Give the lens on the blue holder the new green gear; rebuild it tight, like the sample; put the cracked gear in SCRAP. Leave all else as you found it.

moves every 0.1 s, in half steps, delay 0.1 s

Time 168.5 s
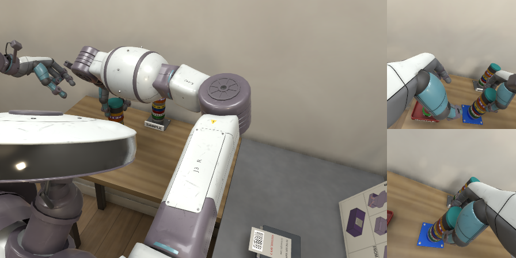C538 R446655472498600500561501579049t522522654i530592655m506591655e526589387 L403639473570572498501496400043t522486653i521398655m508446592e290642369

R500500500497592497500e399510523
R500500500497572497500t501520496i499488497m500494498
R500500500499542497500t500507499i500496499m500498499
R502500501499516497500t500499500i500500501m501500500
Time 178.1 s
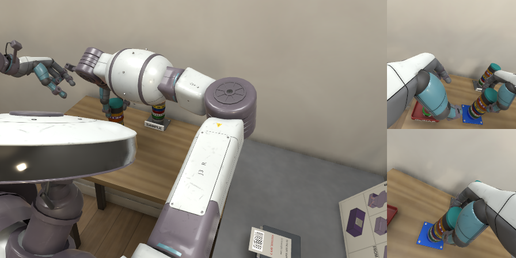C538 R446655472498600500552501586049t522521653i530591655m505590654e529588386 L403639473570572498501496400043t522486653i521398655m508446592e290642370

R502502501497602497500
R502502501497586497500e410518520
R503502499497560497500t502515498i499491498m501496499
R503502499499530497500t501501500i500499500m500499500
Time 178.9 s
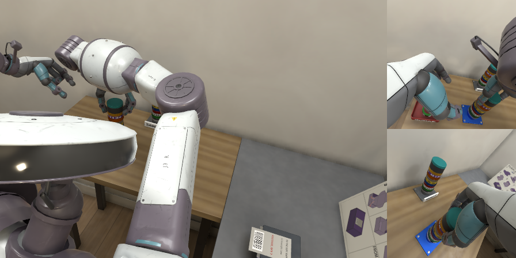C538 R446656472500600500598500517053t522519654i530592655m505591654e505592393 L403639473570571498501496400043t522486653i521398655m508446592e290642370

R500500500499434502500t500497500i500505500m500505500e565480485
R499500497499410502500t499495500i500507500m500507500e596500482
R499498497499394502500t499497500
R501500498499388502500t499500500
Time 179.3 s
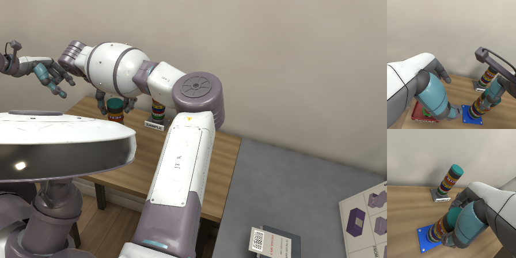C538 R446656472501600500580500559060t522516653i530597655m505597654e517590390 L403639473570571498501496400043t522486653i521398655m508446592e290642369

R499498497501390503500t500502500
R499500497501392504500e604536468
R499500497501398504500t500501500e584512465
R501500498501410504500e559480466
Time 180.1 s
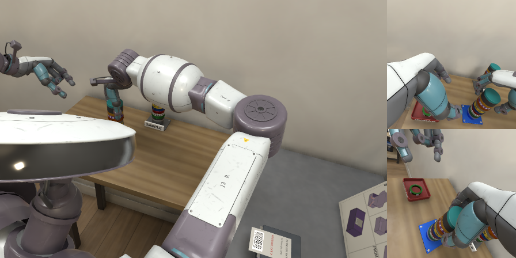C538 R445656471501600500452501587062t521516653i530599655m505599654e549596379 L403639473570571498501496400043t522486653i521398655m508446592e290642369

R500500500499428504500e498570514
R500500500499426502500
R498498499499424502500
R500500500497426501500t500503500i500497500m501497500e452540527
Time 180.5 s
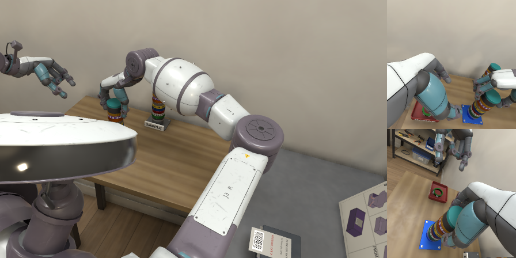C538 R446656471500600501413500550062t521516653i530600655m505599654e550611382 L403639473570572498501496400043t522486653i521398655m508446592e290642370

R501502498498430499500t500505500i500495500m501495500e446494525
R498498499500444500500t500505500i500495500m500495500e452472521
R498498499498470499500t500504500i500495500m500495500
Rt500499500i500494500m500495500
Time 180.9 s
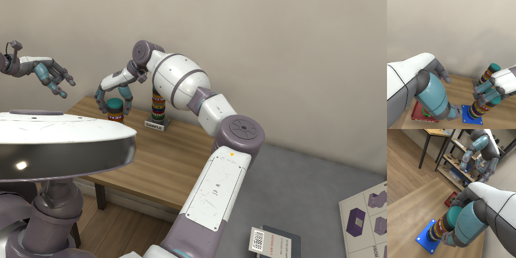C538 R446656471500600501400500502054t522520653i530595655m506595654e540613387 L403639473570572498501496400043t522486653i521398655m508446592e290642369

Ri500498500m500499500
R500500500500500500500t500508499i499495499m500498499
R500500500500508500500t501518498i499490498m500496499
R500500500500528500500t501526495i499484497m500492498e528480486
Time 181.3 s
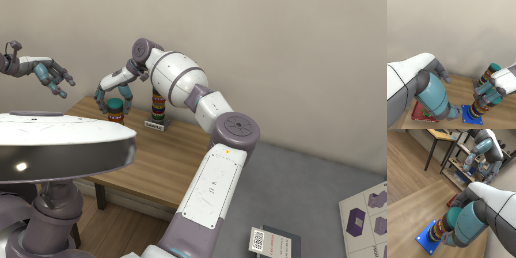C538 R446656471500600500400500498053t522520653i530593655m506593655e538613388 L403639473570571498501496400043t522486653i521398655m508446592e290642369

R500500500500550500500
R500500500500566500500t501526495i500483497m500491498
R501500503500574500500i500483496e542428467
R501500503502574501500
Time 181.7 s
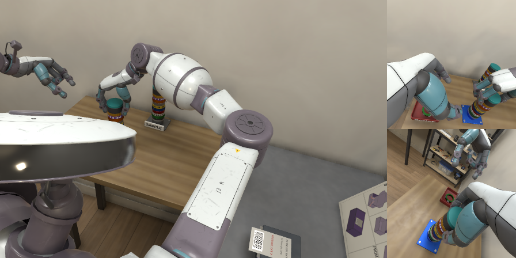C538 R446656471500600499405501531049t521522653i530592655m506592654e546607383 L403639473570571498501496400043t522486653i521398655m508446592e290642369

R501500503502570501500
R501500503502566501500e487396475
R501500503502566501500
R501500503501566498500
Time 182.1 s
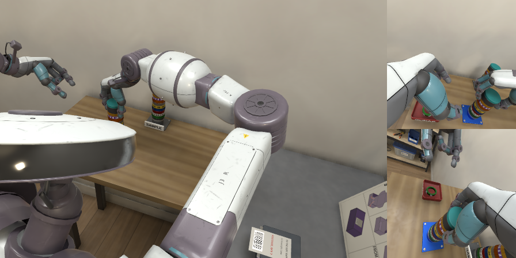C538 R445656471500600499433500574049t521522653i531591655m506592654e547587377 L403639473570571498501496400043t522486653i521398655m508446592e290642369

R503500503501564498500e461440492
R503500503501564498500e472480504
R504500501500570500500e479520519
R503500503501578498500e480550531
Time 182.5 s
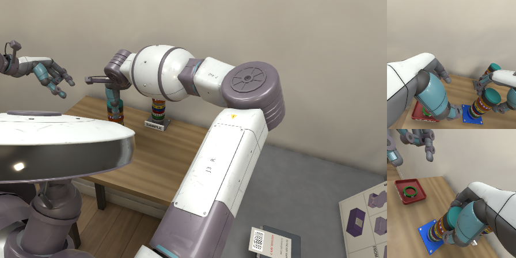C538 R445656472500600499475500597049t521522653i531591654m505592654e540574376 L403639473570571498501496400043t522486653i521398655m508446592e290642369

R503500503501574498500t503526495e474562538
R502500501501564498500e472562535
R502498501501552498500e471562533
R504498501501544498500e471550527
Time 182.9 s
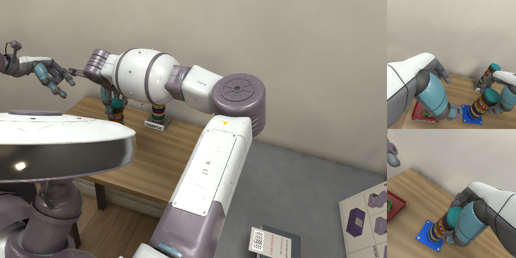C538 R445656472499600500528500596049t521522653i531591654m505592654e535586383 L403639473570571498501496400043t522486653i521398655m508446592e290642369

R504500501501540498500
R502500501499540497500
R504498501499540497500
R504498501501540498500
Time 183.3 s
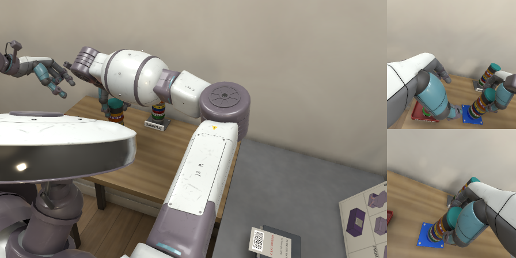C538 R446656472499600500556501583049t521522653i531591654m505591654e528593388 L403639473570571498501496400043t522486653i521398655m508446592e290642370

R504498499501534498500t505526495
R504498499501524498500
R504498499500516500500t507527495
R503500499498514499500
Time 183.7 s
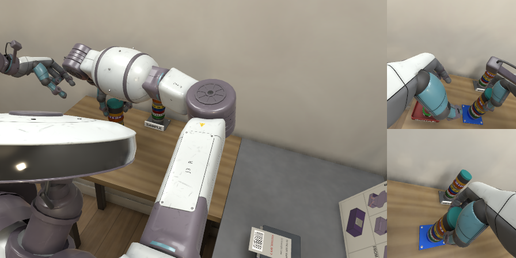C538 R446656472500600500574500567049t519522653i531590654m505591654e522593390 L403639473570571498501496400043t522486653i521398655m508446592e290642370

R504500499499514497500
R502498501501514498500
R503498499500516500500e485494502
R504500499500516500500t508527494i497485497
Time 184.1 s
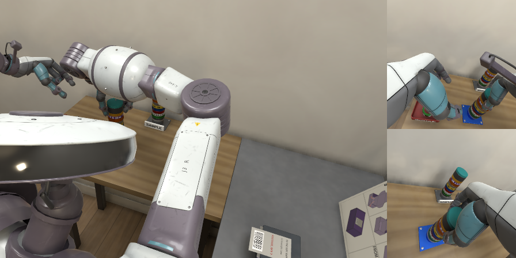C538 R446656472500600500580500560049t519522653i532590654m505591654e519594391 L403639473570571498501496400043t522486653i521398655m508446592e290642370

R504500499500514500500
R501500498500496500500
hold
hold
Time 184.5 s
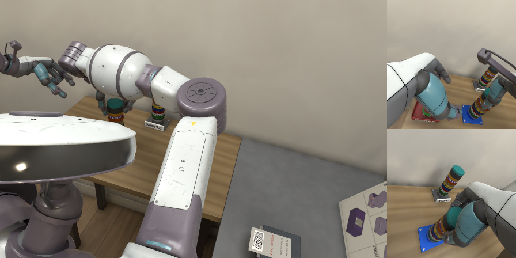C538 R446656472500600501583500556049t520522653i530591655m505591654e517593391 L403639473570571498501496400043t522486653i521398655m508446592e290642370

hold
hold
R502500501t504516498i499490499m501495499
Rt501503500i500498500m500499500
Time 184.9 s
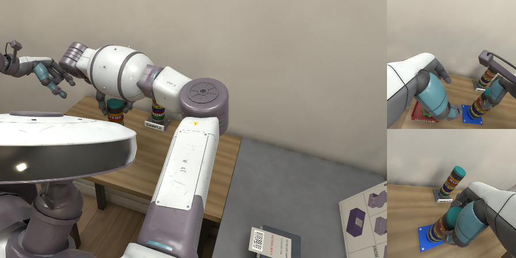C538 R446656472500600501582500557049t522522653i530591655m505591654e518593391 L403639473570571498501496400043t522486653i521398655m508446592e290643370

Rt500499500i500501500m500501500
R500498500
R500486500t500501500i500501500m500501500
R500470500t501500500i500501500m500502500
R500444500t500497500i500504500m500504500
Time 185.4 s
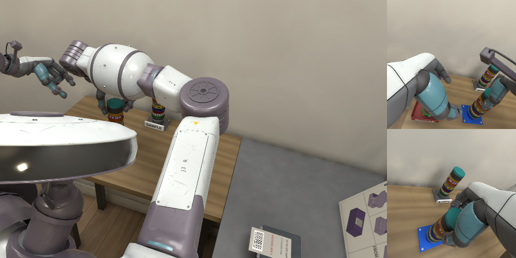C538 R446654472500600500582500557054t521519654i530593655m505592655e518593391 L403639473570571498501496400043t522486653i521398655m508446592e290643370

R502424501498498499500t500494500i500507500m500508500e495458488
R513418498498490499500t500491499i500510500m500510500
R527422494500480500500t500491500i499510500m501511500
R544436493500470500500i499508500m501508500
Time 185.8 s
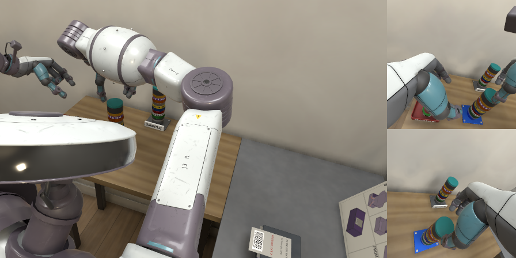C538 R448638472500600500579500561070t521511653i530602655m505602655e518585388 L403639473570571498501496400043t522486653i521398655m508446592e290642370

R550450495499466502500t500498500
R544466495499472502500e561482473
R529476494500480500500e544488478
R513488498500490500500e522496490
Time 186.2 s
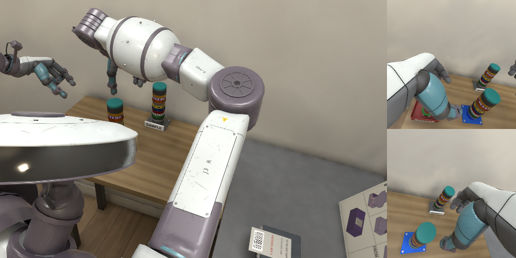C538 R458628470500600500564500577080t521508653i529608655m506608655e532580382 L403639473570571498501496400043t522486653i521398655m508446592e290643370

hold
R500500500
R500500500
R500500500500500500500
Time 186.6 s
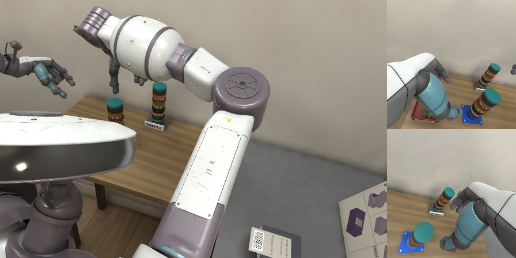C538 R458627470500600500562500578080t521508653i529608655m506608655e535580381 L403639473570571498501496400043t522486653i521398655m508446592e290642369

R500500500
hold
hold
hold
